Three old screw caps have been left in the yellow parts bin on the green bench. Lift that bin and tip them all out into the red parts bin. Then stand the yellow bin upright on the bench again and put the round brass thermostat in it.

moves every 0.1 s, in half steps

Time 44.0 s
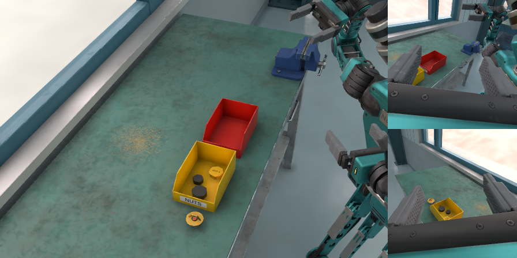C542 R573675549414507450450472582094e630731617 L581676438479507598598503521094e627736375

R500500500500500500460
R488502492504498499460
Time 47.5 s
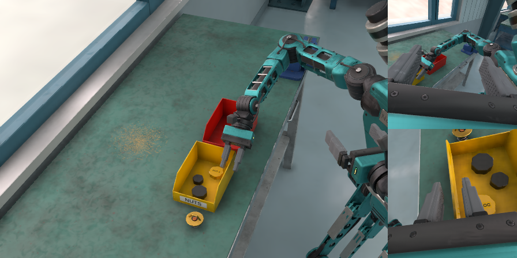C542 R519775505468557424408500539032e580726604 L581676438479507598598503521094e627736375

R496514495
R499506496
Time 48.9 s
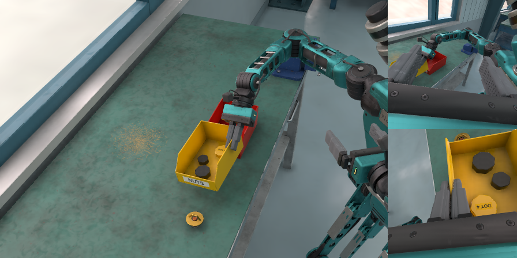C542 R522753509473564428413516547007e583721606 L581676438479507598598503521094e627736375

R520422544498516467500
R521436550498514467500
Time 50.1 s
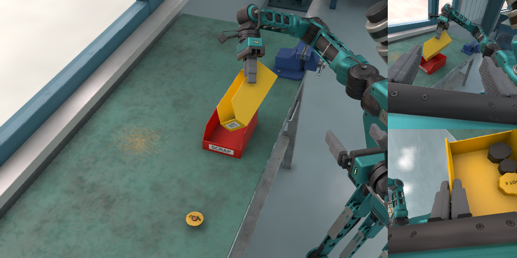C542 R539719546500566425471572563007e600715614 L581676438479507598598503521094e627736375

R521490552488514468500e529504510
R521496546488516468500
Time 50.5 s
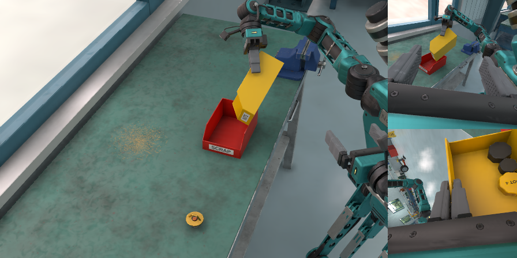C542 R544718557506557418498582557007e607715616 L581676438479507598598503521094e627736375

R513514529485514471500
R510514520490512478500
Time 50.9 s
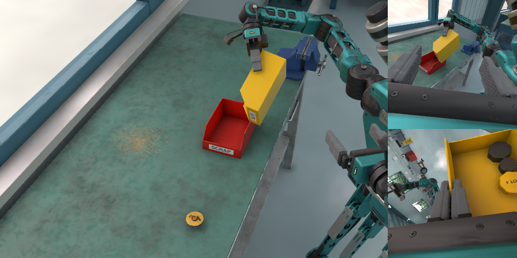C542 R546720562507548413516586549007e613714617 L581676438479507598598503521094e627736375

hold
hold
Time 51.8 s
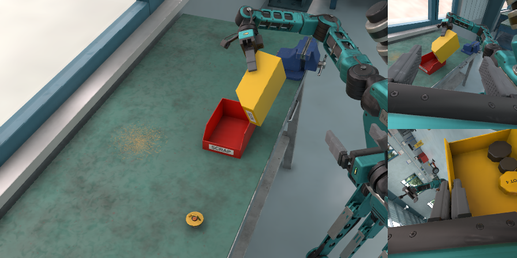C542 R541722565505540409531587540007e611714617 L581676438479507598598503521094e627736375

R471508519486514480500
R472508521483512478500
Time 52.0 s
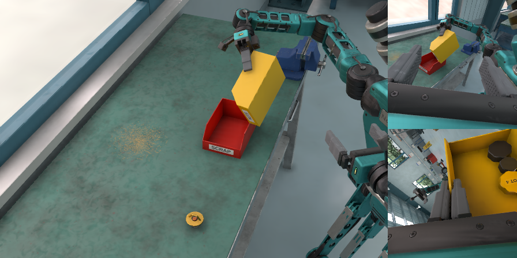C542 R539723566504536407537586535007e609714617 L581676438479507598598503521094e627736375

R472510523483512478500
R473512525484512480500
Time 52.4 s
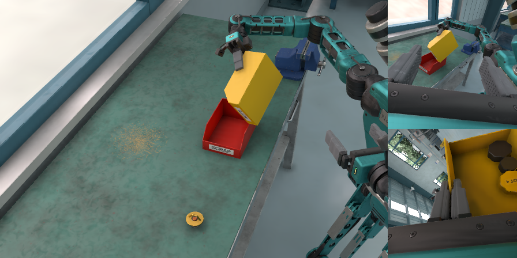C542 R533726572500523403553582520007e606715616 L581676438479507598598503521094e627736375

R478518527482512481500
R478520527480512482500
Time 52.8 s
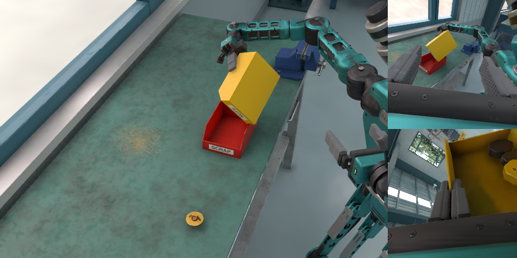C542 R527731579491508401567574500007e603716615 L580676438479507598598503521094e627736375

R486524526481512484500
R489520521485510488500
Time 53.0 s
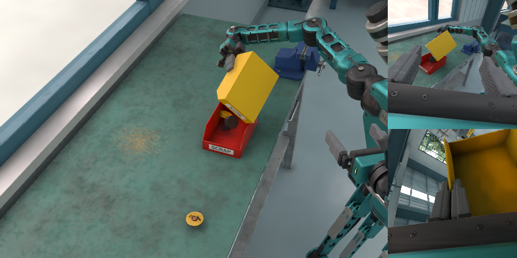C542 R526733582487501401572569491007e601716615 L581676438479507598598503521094e627736375

R492514514490506491500
R496506506
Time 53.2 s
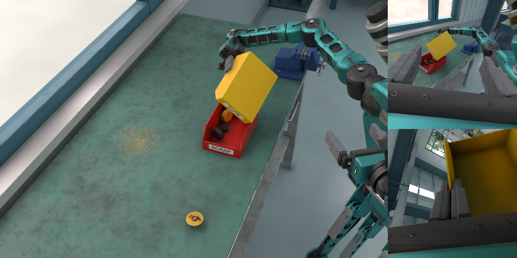C542 R525735584485497401574566487007e600717614 L581676438479507598598503521094e627736375

R501500502497500499500
hold
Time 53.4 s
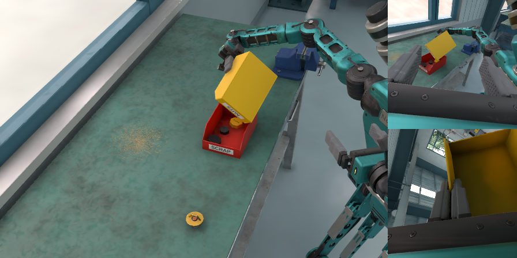C542 R525735584484497401574566486007e600717614 L581676438479507598598503521094e627736375

hold
R500500500
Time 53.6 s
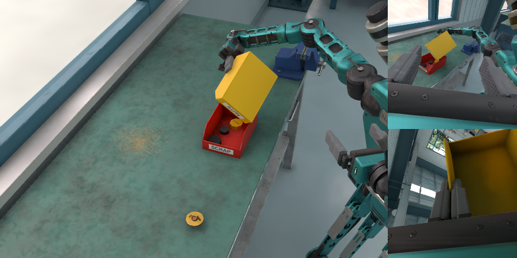C542 R525735584485497401574566486007e600717614 L581676438479507598598503521094e627736375

hold
hold
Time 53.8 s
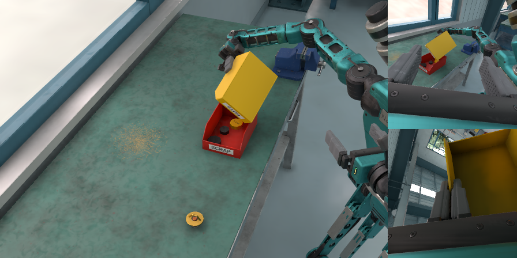C542 R525735584485497401574566486007e600717614 L581676438479507598598503521094e627736375

R499486485502498506500
R500474470505496513500
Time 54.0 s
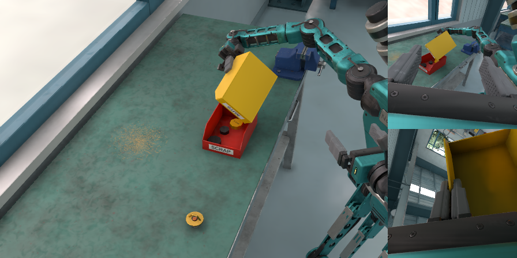C542 R525735584485497401573566487007e600717614 L581676438479507598598503521094e627736375

R500466453508494521500
R499464441510494528500
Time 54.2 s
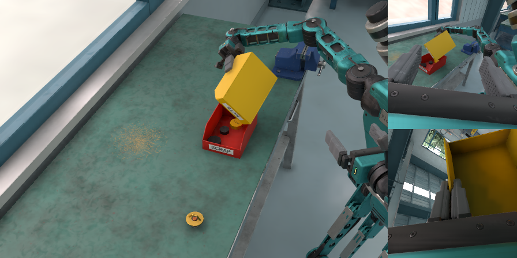C542 R525731578487499401567573491007e601716615 L581676438479507598598503521094e627736375

R499472434512492532500
R500484436514490533500
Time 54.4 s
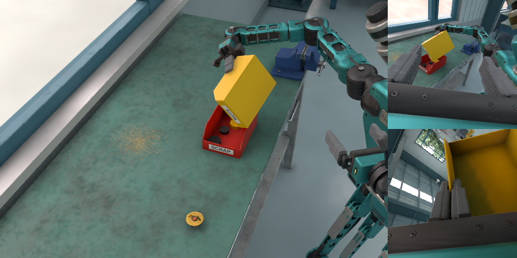C542 R524728571490503401558582497007e602716615 L581676438479507598598503521094e627736375

R498490437514490533500
R498492437512492532500
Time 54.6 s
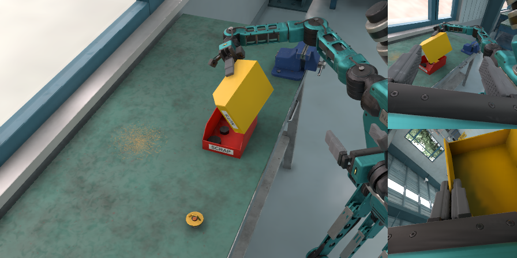C542 R524727563493508401546589504007e601716615 L580676438479507598598503521094e627736375

R499494439512492532500
R499498441512490534500
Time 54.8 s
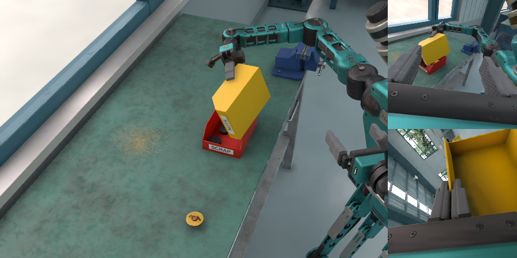C542 R524726556495512401534593510007e600716614 L581676438479507598598503521094e627736375

R500502442514490533500
R498504443514492531500
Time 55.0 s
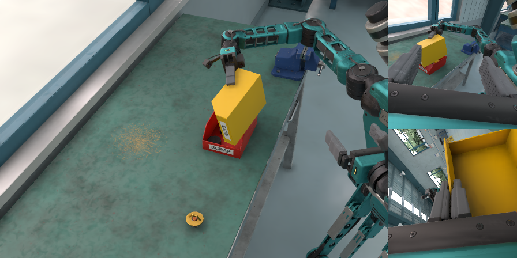C542 R524726551497516401524596515007e599716614 L581676438479507598598503521094e627736375

R497506446512492532500
R498506448512492532500
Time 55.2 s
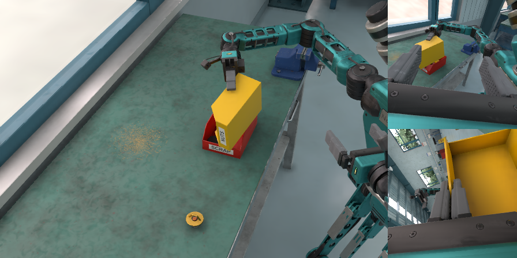C542 R523727543498522403508597522007e597717613 L581676438479507598598503521094e627736375

R498506449514492531500
R498504449514490533500
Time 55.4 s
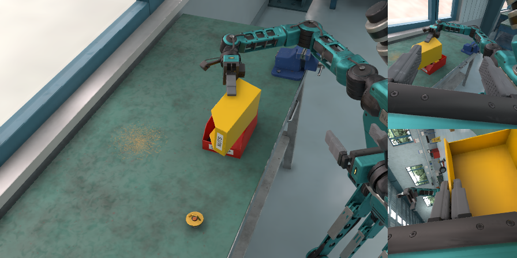C542 R523728538498527404495596527007e595717613 L581676438479507598598503521094e627736375

R497504452512490534500
R498506454512492532500
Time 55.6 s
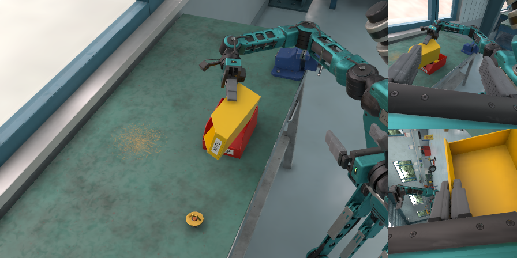C542 R523728532497532405481593532007e592718612 L581676438479507598598503521094e627736375

R497506456514492531500
R497506458514492533500
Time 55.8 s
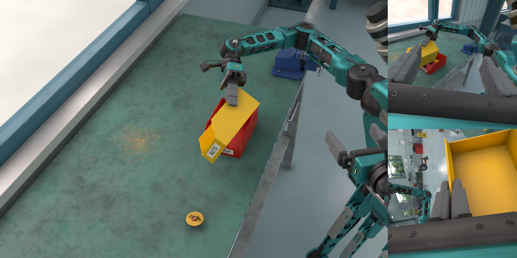C542 R522729527496537407469588536007e590718611 L581676438479507598598503521094e627736375

R497508458512492534500
R496510461512490534500
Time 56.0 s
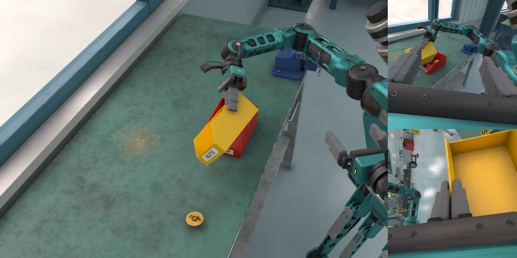C542 R522730524494540409460583539007e588718610 L580676438479507598598503521094e627736375

R497514463514490533500
R498516465514492533500
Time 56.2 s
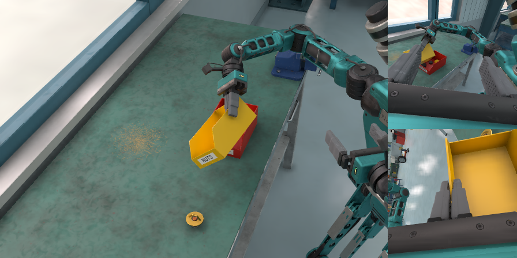C542 R522732518492545411445572542007e586719608 L580676438479507598598503521094e627736375

R496516467512492532500
R495522470512492532500
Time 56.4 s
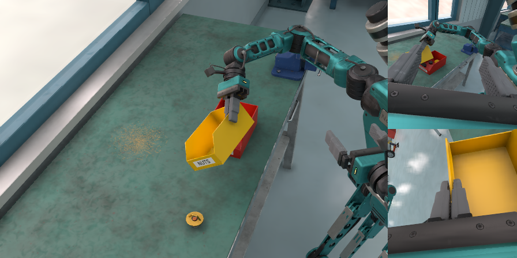C542 R521734514488549413435562544007e584719607 L581676438479507598598503521094e627736375

R496538472514492533500e489496493 Le500502500
R498554473514490533500
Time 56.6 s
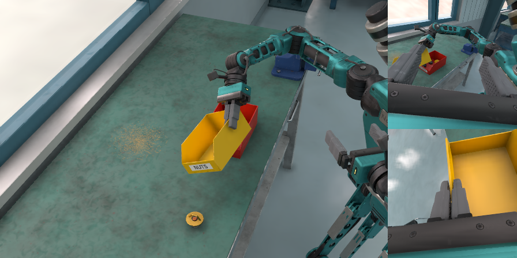C542 R521738511485552416426551545007e583719607 L580676438479507598598503521094e627736375

R497568475514490533500
R497582480514492533500
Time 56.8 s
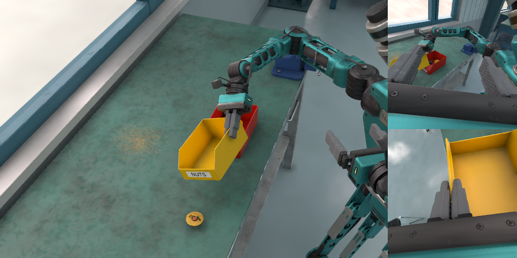C542 R520746508481554418419538544007e582719606 L581676438479507598598503521094e627736375

R496582482514492533500
R497582486514492533500
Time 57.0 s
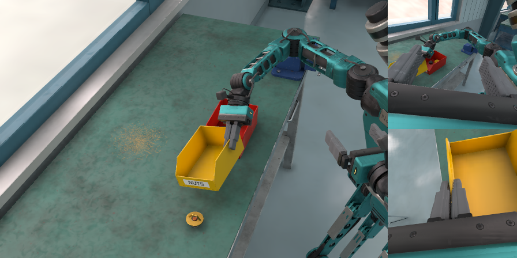C542 R520753506477555420414528543007e581721605 L580676438479507598598503521094e627736375

R498580488514492531500
R497574492512492527500
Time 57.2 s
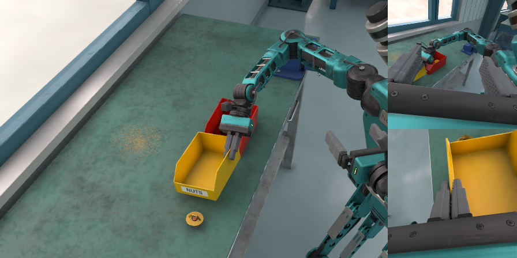C542 R519764505472557423410511541007e580722604 L581676438479507598598503521094e627736375

R499560496508494521500
R500544500504498511500
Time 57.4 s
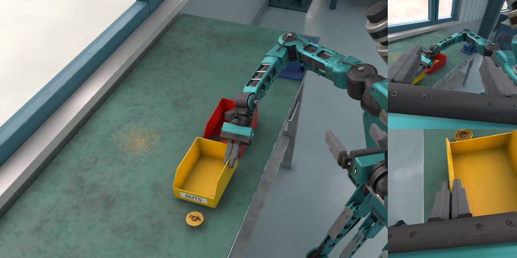C542 R519771504469557424408502539007e579724604 L580676438479507598598503521094e627736375

R500528500
R498514501501500502525
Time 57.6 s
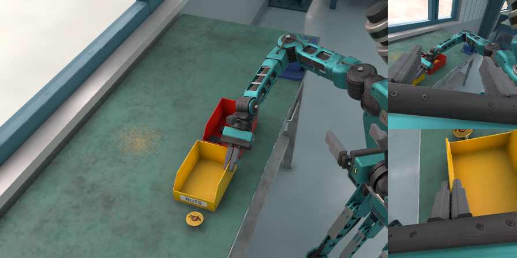C542 R519775504468557424408500539007e579725603 L581676438479507598598503521094e627736375

R500508500
R500506500502500499500
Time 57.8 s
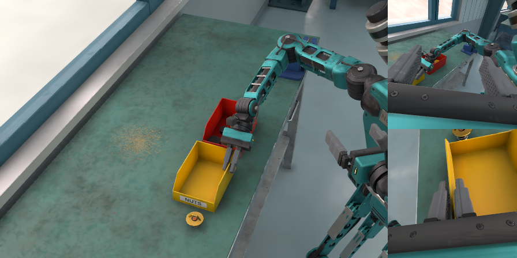C542 R519775504468556424408500539018e579725603 L581676438479507598598503521094e627736375

hold
hold
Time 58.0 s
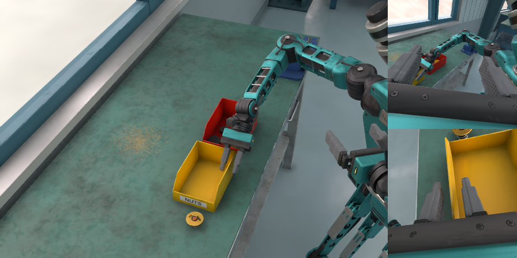C542 R519776504468557424408500539032e578725603 L581676438479507598598503521094e627736375

hold
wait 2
R504478511
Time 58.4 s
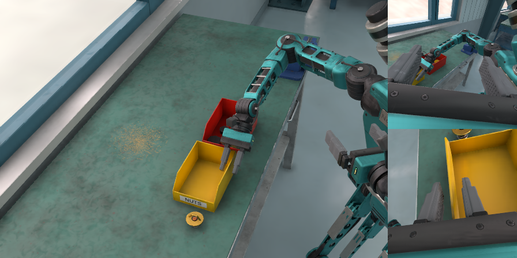C542 R519776504468557424408500539032e578725603 L581676438479507598598503521094e627736375

R510454522500500500539
R510440522502502499500
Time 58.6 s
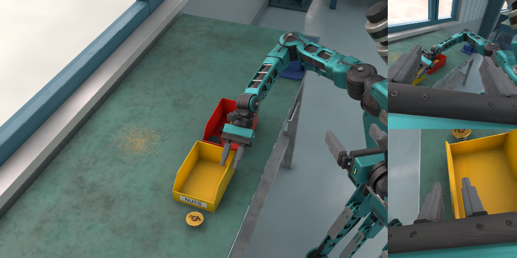C542 R520771506468557424408500539035e581723605 L581676438479507598598503521094e627736375

R502440512503506497500
R484464480509514490500
